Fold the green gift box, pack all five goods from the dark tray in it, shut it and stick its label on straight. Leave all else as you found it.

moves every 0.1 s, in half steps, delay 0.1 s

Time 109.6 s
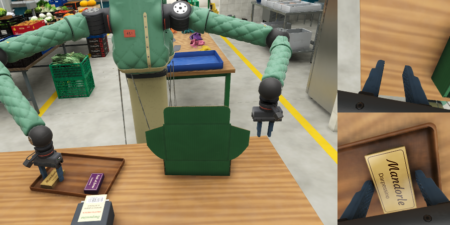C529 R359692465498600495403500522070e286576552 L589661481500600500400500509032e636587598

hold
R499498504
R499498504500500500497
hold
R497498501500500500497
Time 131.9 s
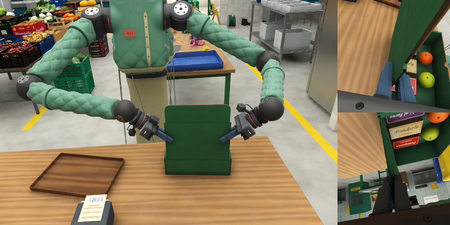C529 R491649465578562494508500600006e333605524 L539648461422562508510500599007e619611579

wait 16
R506498502498504499540
R506498502498504499540
R506498502498504499540
R504500501500504500540
R499498502500502500532
R497496501
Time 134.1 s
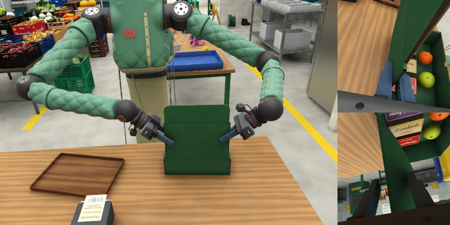C529 R492649465578562493509500600046e334605523 L538648461422562508510500599007e619611579

hold
hold
R493496502
R482492503
R458484505e476494509
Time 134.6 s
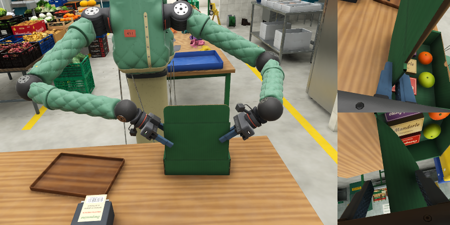C529 R491649465578562493509500600070e334605524 L538648461422562508510500600007e619611579

R425470509e447484521
R410450504496504507497
R422426489491514520500
R451406477486520531497
R474398470482520536500
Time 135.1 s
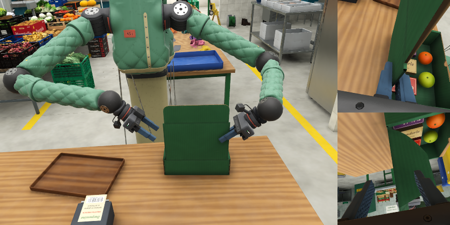C529 R474639465574566487514504599067e320594527 L538648461422561508510500600007e619611579

R498398468481518538500
R522396465479518539500
R544410468479516537495e596404439
R564420471477514537500
R578436475475514538500
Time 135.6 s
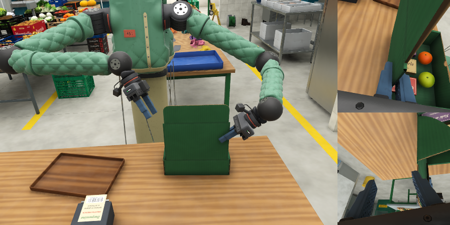C529 R476613456544582463525529593059e331567515 L538648461421561508510499600007e619611579

R590456483475512538500
R600472491475510538500
R604492496473508537500
R597504500473506537500e671460480
R577504502473502537500
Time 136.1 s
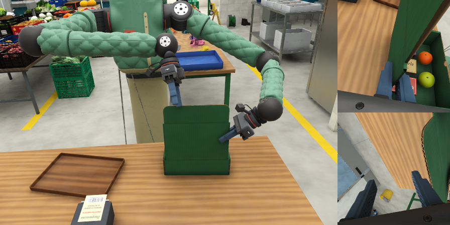C529 R501603451510580441519557580059e370548503 L538648461421561508510499600007e619611578

R551504510477500530500
R523514526
R504518539497500503500
R499522548
R502536551
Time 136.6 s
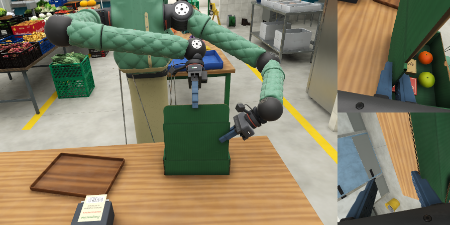C529 R513605453494570429506571570058e392541502 L538648461421561508510500600007e619611578

R503554554
R503562547511500497500
R503552530533500496500
R501548515550500495500 L497498501500498500540
R499548508557500493500 L497498501500498500540
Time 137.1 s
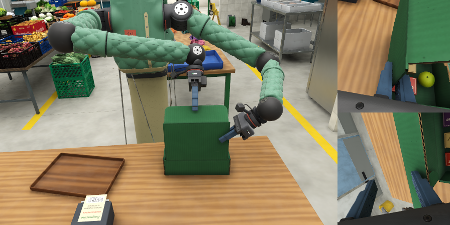C529 R514616466494577437507563577058e393549502 L538649461422561508510500600007e619611578

R499552504558500492500 L502496501500498500540
R498550499558500492500 L513492500500498500540
R499544497555500493497 L537482497500498500533e501488490
R498536499548500495500 L571470496
R498528506535500495485 L577466496
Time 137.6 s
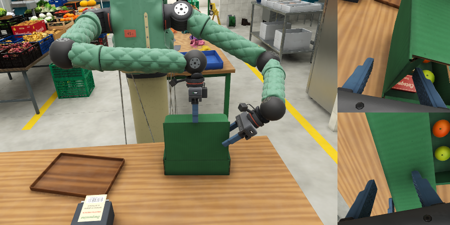C529 R514628466498599483509517598059e391564502 L542648461421561507509500600070e620610579

R500518513518500497500 L542480501
R498510512 L508490502
R498506508
hold
hold
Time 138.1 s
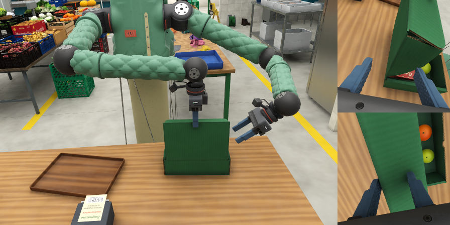C529 R514632468499600500509500600044e392570502 L552644460421561507509500600070e622607581

hold
hold
hold
hold
hold
R500514532496498499500
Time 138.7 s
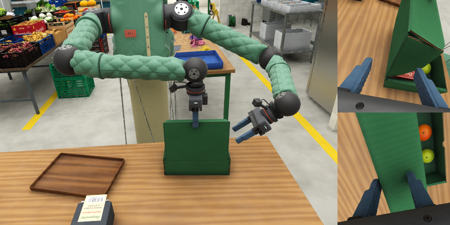C529 R514632468499600500509500600044e392570502 L552644460421561507509500600070e622607581

R501528561490498499497
R503538575481498500500 L497494503
R502546577472498501500
R503554573463500503496
R503562568459500503500
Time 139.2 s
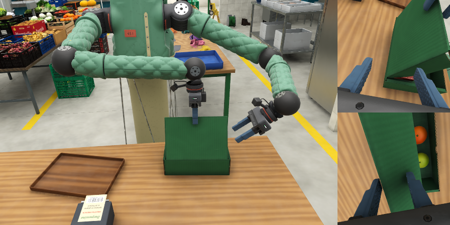C529 R515639482499599487507513599042e390571502 L552643460421561507509500600070e622607581

R502570558457500503500
R501572549455500502500 L498498499
R500566538460500501500
R500560532466500501503
R498552525474500502500
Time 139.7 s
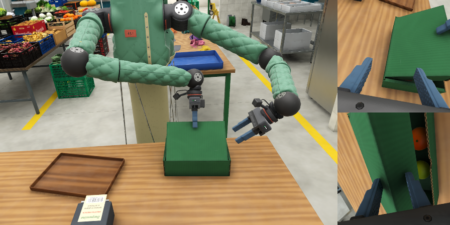C529 R517657497496585447506553585039e399572503 L552644460421561507509500600070e622607580

R498542520487500500513
R498534520515500499500
R499530523543500497503
R499530521556500495500
R500526519559500494500
